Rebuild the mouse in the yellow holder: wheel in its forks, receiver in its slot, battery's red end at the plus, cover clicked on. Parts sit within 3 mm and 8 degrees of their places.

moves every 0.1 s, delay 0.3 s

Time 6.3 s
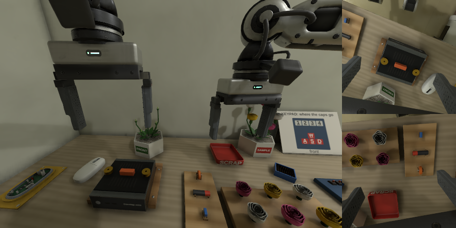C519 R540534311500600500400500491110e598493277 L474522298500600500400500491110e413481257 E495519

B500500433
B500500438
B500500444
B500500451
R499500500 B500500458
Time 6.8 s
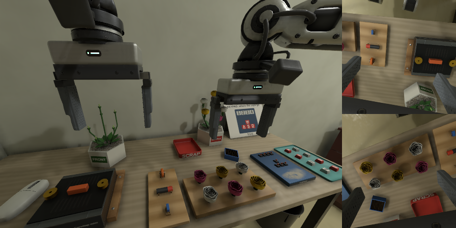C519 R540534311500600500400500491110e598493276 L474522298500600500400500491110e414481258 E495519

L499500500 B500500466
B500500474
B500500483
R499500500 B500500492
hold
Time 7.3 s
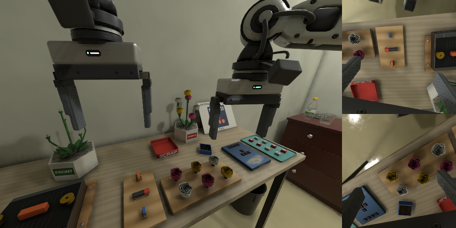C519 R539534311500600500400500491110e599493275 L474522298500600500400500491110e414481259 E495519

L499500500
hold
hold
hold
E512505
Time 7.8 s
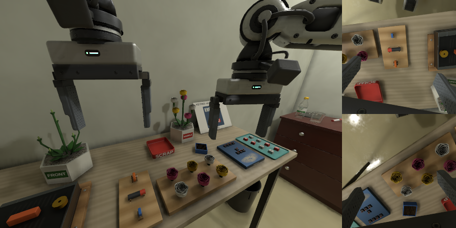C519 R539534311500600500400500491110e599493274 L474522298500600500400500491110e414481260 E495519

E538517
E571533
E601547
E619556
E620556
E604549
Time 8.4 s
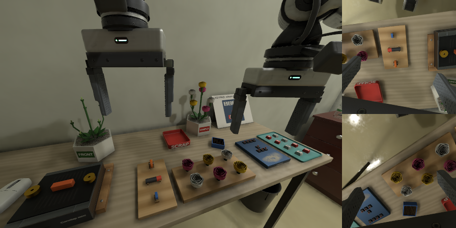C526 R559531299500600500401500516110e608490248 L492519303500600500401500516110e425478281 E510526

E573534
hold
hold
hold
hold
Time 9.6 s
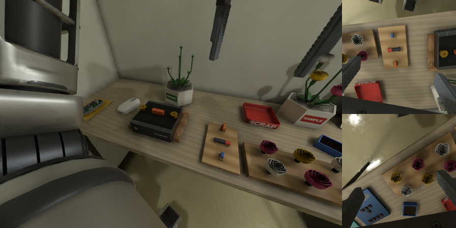C540 R587526262500600500423500564110e603485193 L532514299500600500421500562110e462473314 E540540

L507526510500468500500e503499498
L507527510500469500500e505499499
L507527511500468500500e506503504
L507527511500468500500e507507507
L507527511500468500500
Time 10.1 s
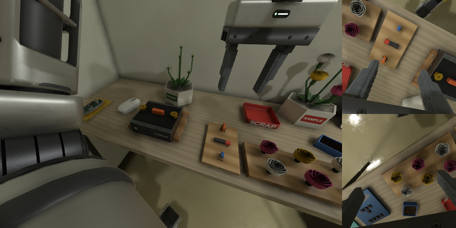C540 R587526262500600500423500564110e603485193 L535529305500600500400500507060e464473313 E540540

L507526511501468500500e508506505
L506527511501468500500e509508508
L506527510500468499500e509507506
L507527510500468499500e510509508
L507526510500469500500e510513512
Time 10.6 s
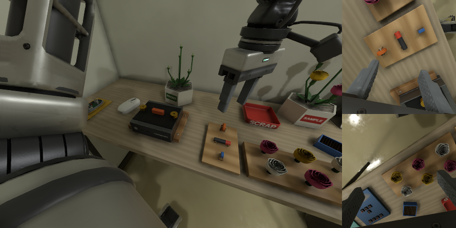C540 R587526262500600500423500564110e603485193 L539544311499600500415500447060e468475316 E540540

L506524510500472500500e509514511
L505520508500477500500e507512509
L503511505500486500500e504507505
Le501502502
L500500500
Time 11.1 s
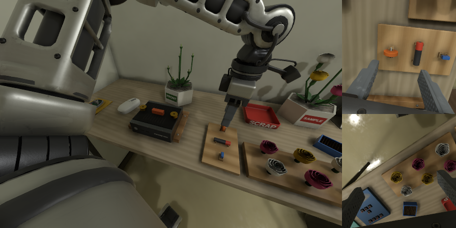C540 R587526262500600500423500564110e603485193 L543559317500600500457499410060e474481321 E540540

hold
L501501500501501500486
L504508503501500500500
L506516505
L505519505e506513508
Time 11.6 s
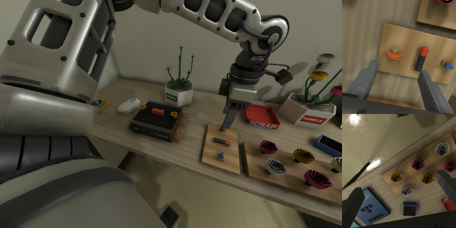C540 R587526262500600500423500564110e603485193 L543561318500600500464500407060e475484323 E540540

L503518502e503516511
L501516501
L500514500
L500508499
hold
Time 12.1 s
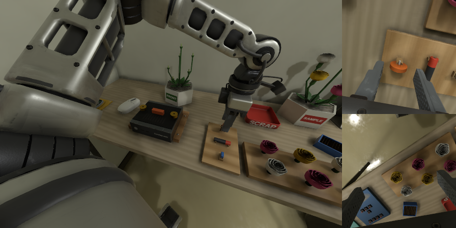C540 R587526262500600500423500564110e603485193 L545569319500600500465500406046e478489325 E540540

hold
L500500501500500500460
L500500501500500500460
L500500500499500500473
hold
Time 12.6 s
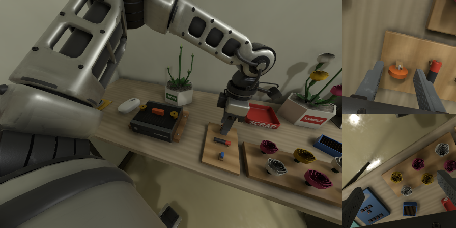C540 R587526262500600500423500564110e603485193 L545572319500600500465500406041e479490327 E540540

hold
Le497509507
Le495519514
Le495524515
Le495525514
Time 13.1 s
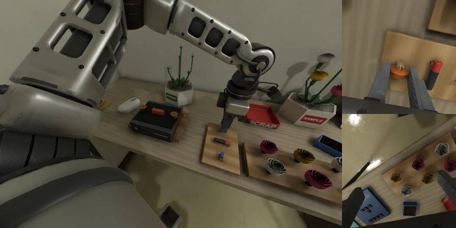C540 R587526262500600500423500564110e603485193 L545572319500600500464500407027e479491327 E540540

Le496526513
Le498526512
L500499500e498525510
L500491500e499511504
L499481500e498497499
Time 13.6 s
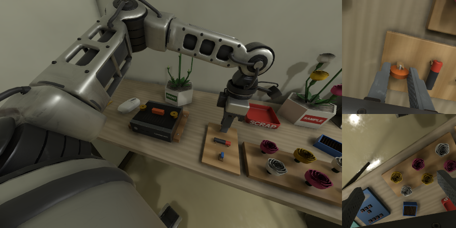C540 R587526262500600500423500564110e603485193 L545572319500600499465499406027e476503334 E540540

L496475501
L490476503
L477480508
L462485513
L453488516500500500500
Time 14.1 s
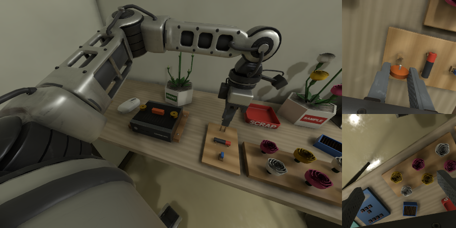C540 R587526262500600500423500564110e603485193 L544563320500600500465500406027e474507336 E540540

L450489516
L450490517
L450492517e450507494
L449494517
L449495518
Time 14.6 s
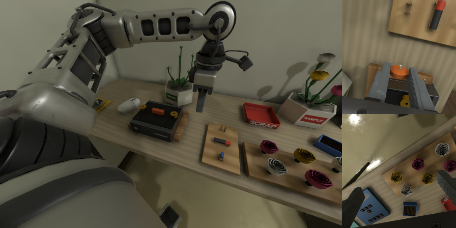C540 R587526262500600500423500564110e603485193 L518555328501600500465500406027e447508337 E540540

L449496518
L448497518
L448498518
L449498518
L449500518
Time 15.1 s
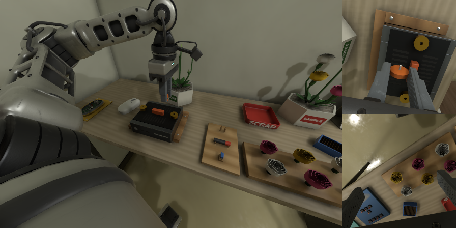C540 R587526262500600500423500564110e603485193 L490553338501600500465500406027e421518330 E540540

L451502517
L464503512
L478502508
L485501506
L487500505e495504494
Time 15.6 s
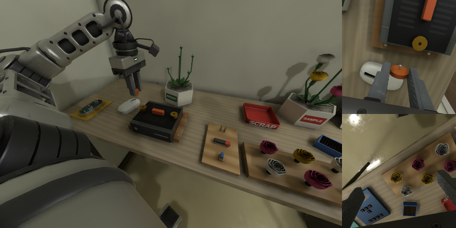C540 R587526262500600500423500564110e603485193 L465553346501600500465500406027e407527320 E540540

L487500505e495503494
Re499499500 L487501505e492496491
L486501505500499500500
L480501507
L465503512
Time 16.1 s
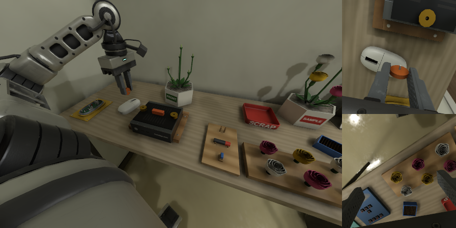C540 R587527262500600500423500564110e603485193 L457554349500600500465500406027e403531316 E540540

L453506516
L449509517e485496474
L450510517e487488475
L450511517e490485479
L452512517e493483482
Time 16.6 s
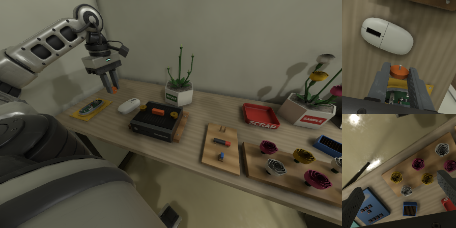C540 R587526262500600500423500564110e603485193 L440556355501600499465500406027e396530307 E540540

L457513515e496488489
L467514512
L482518507
L493518502
L499510500
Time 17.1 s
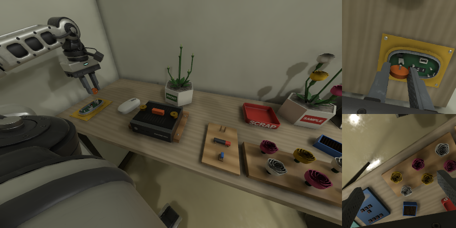C540 R587526262500600500423500564110e603485193 L414562363500600500465500406027e391523297 E540540

hold
hold
L503501496500499500500
L506503493500498500500
L504505495
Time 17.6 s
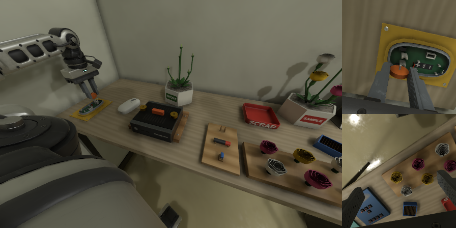C540 R587526262500600500423500564110e603485193 L411568364500600500465500406027e391523296 E540540

L501507498
L500508500
L500508500
L500508500
L500507500
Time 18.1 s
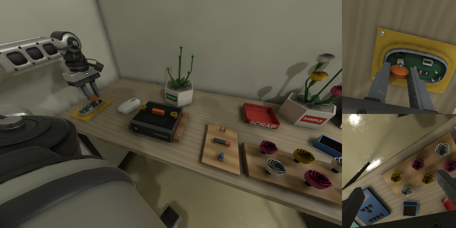C540 R587526262500600500423500564110e603485193 L412570362500600500467500406027e390522294 E540540

hold
hold
L500501500500500500511
hold
hold
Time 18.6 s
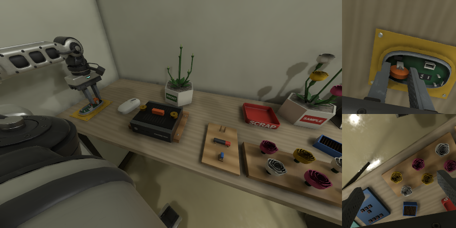C540 R587526262500600500423500564110e603485193 L412573362500600500467500406027e390522294 E540540

hold
L500497500
L501486500
L504476499
L516475495e502503506
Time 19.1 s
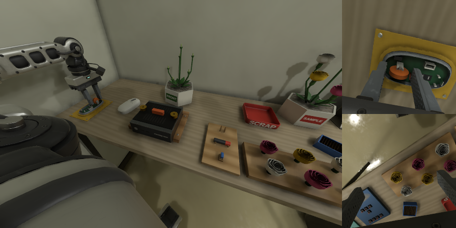C540 R587526262500600500423500564110e603485193 L412573362500600500467500406038e390522294 E540540

L530479491
L541482488
L548486486
L550489485
L550490483
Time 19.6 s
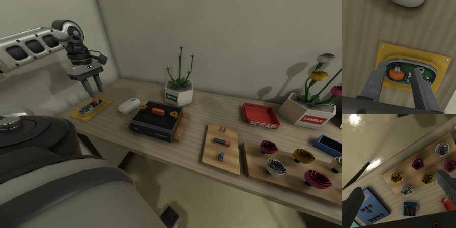C540 R587526262500600500423500564110e603485193 L424561359500600500467500406038e391523297 E540540

L549492482
L549493482500501499500
L549495480
L549497478
L549498477499500500500
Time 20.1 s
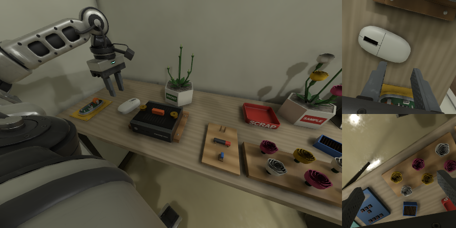C540 R587526262500600500423500564110e603485193 L449556350500600500467500406038e396525306 E540540

Re500500499 L548498477e535510534
L547499475e537506531
Re499499500 L546501473e538502527
Re499500501 L545504472e539496524
L545504471500501499500e540490520
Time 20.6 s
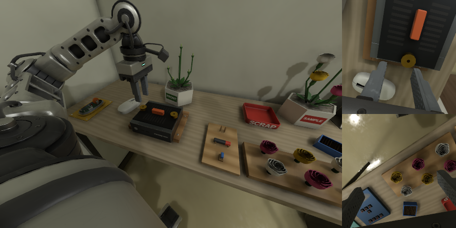C540 R587526262500600500423500564110e603485193 L479554337500600500466500406038e415531328 E540540

Re502502501 L544504470e540484517
L543506469e541480513
L542507468e546485511
L541508468e549492509
L541511467e553496505
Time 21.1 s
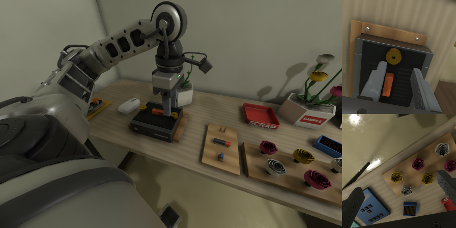C540 R587526262500600500423500564110e603485193 L504557320500600500465500406038e438525339 E540540

L540513467e553498501
L538515467e552500497
L536515469e547502495
L529513475
L520509482
